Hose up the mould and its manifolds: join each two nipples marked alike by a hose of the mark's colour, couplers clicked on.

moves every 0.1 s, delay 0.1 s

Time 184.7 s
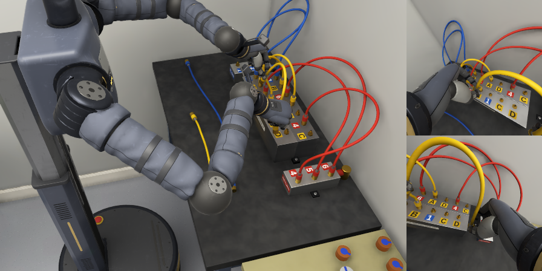C546 R557712466507594533599491505001t515534625i517556626m507545563r490543556l478542551e504677373 L551696504540591487457506410000t514464624i516442626m507456568r490459560l479460554e476663557

R515494496517501503500e492501487 L521514495495488487500
R513496500518501503500e492503490 L523519499494489486500
R512499505518501503500e493508495 L526522502494490485500
R512505513517502503500e496513504 L533526502494491486500t501492498i500507498m500499499r499499499l500500499
R513511520516502502500e498516513 L538529502495491488500t502491497i501508497m500499498r499499498l500499498
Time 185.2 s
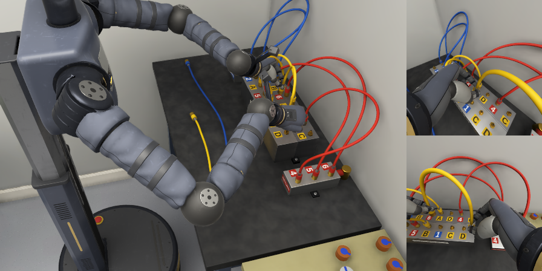C546 R565709468502578562600497501001t514534625i517556626m507545563r490543556l478542551e499678367 L565705503564576490480504402000t514464624i516442626m507456567r490459560l479460554e479671546

R511519522512501501500 L536530502496493491500t501490497i501509497m500500497
R509525520508500501500 L529529501497495495500t502489497i502511497m500500497r500499498l500499498
R504524514504500501500 L518525500498497497500t502488496i502512496r500499498
R501519507 L508519499m500499498
R500510503 L502511500t502487496l500500499
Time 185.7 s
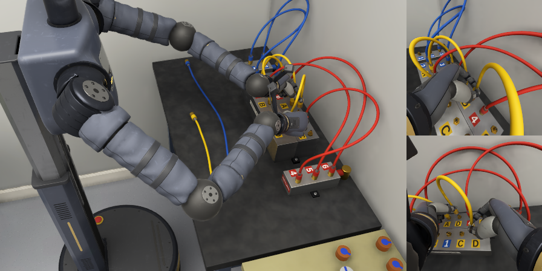C546 R569720478500567574600500500001t514534625i517556626m507545563r490543556l478542551e499687376 L582720503574567493490500400000t514464624i516442626m507456564r490457557l478458552e481678531

Lt501489497i501510497r500499499
Lt501493498i501506498
Lt501494498i501505498m500501502r500500501l501500501
Li501506498m500501503r500501502l501501502
R500500500497500501500 L500499500500500501500r500501502
